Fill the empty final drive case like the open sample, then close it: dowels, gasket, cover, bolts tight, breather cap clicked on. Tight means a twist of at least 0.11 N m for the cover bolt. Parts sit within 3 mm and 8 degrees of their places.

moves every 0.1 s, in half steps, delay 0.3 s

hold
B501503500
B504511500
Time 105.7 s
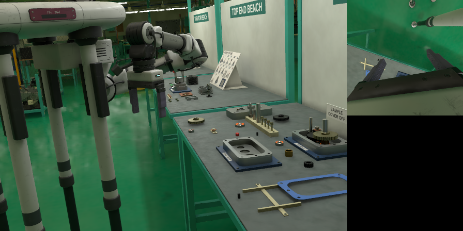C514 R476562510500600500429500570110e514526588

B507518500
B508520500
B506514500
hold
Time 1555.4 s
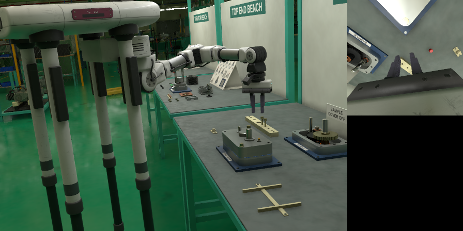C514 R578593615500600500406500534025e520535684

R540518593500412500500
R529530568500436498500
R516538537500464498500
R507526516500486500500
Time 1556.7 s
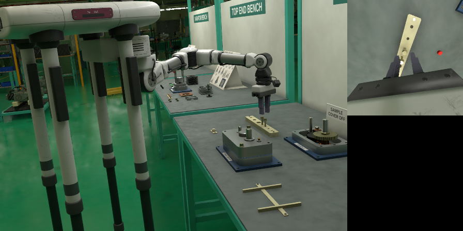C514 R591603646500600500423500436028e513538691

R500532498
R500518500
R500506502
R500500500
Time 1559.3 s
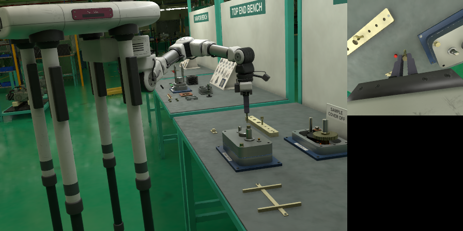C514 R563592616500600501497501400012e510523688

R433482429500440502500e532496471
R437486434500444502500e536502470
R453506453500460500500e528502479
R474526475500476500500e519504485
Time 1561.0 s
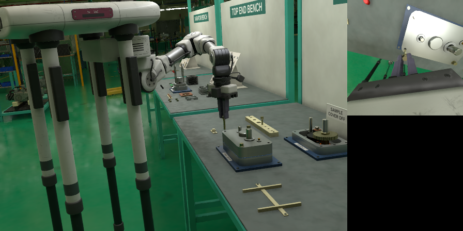C514 R540591592500600500563500422012e520521679

R500510500
R500514500
R500522500
R500528500
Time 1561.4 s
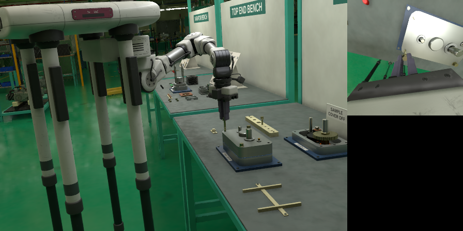C514 R540592592500600501563500422012e521521679

R498532500
R498530500
R500524500
R500516500
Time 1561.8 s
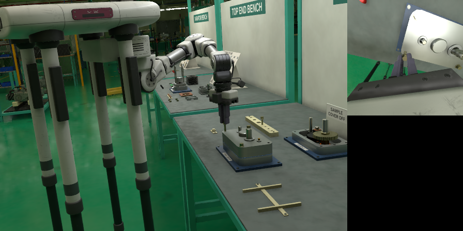C514 R540597592500600501563500422012e522523679

R500508500
hold
hold
R500502500500546502500
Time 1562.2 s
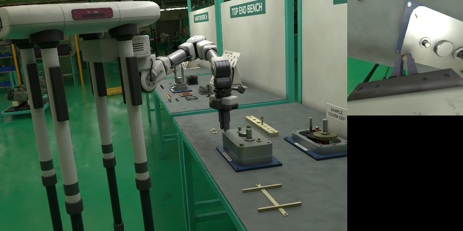C514 R540602592500600501563500422012e523525679

R500502500500594500500
R500502500498614500500
R500502500498616500500e503532505
R500502500500616500500
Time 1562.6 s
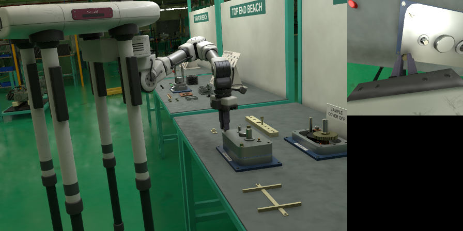C514 R540602592500600501543501410012e523526679

R500502500500618500500
R500502500500618500500
R500502500500616500500
R500502500500616500500
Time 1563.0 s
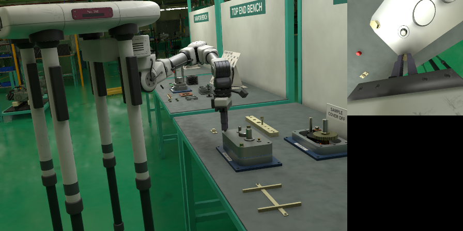C514 R540602592500600500450500413012e524532680

R500502500500616500500e501524506
R500502500500618500500
R500502500500618502500
R500502500500616500500
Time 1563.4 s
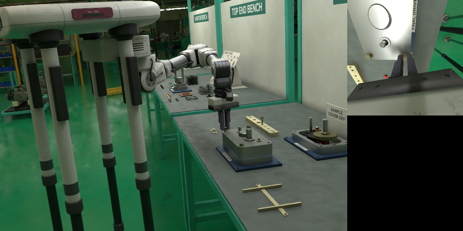C514 R540602592500600500404501471012e524535681

R500502500500616500500
R498502500500616500500e502522500
R498502500500616500500
R498502500500618502500
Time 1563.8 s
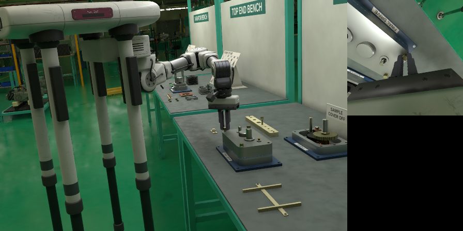C514 R540602592500600500422500563012e524539681

R498502500500618500500
R498502500500616500500
R498502500500616500500
R498502500500616500500e503520496
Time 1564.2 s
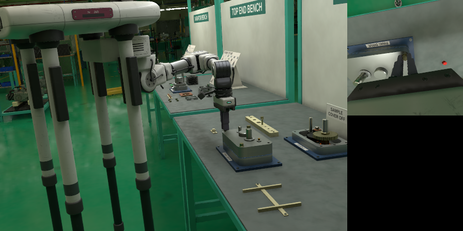C514 R541602592500600500486500599012e525542681

R500502500502610500510
R500502500500570500509
R500502500500526500500
hold
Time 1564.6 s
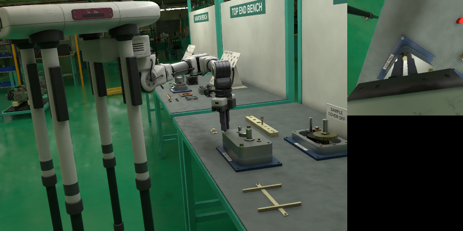C514 R540602592500600500572500569012e525546681

R500500500500492500500
R500498500500452500500
R500500500500408500500
R500500500500388502500
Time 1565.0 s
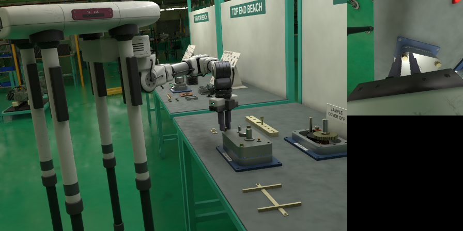C514 R540603592500600500579500561021e525546681

R500500502500384502500
R500500502500382500500
R498500500500382500500
R500500500500384500500e501492496
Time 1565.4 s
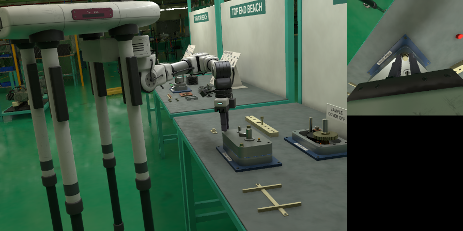C514 R540603592500600500514500599021e525544681

R500500500500384502500
R500500500500384502500
R500500500500384500500
R500500500500384500500
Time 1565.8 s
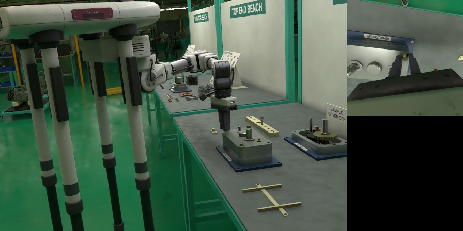C514 R540603592500600500441500581021e525541681

R500500500500384500500
R500500500500382500500
R500500500500382500500e498486500
R500500500500384502500
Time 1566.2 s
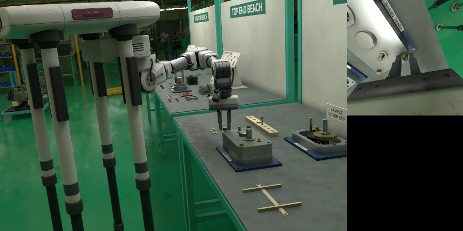C514 R540603592500600500400500507021e524538681

R500500500500384502500
R500500500500384500500
R500500500500384500500
R500500500500384500500e498484498
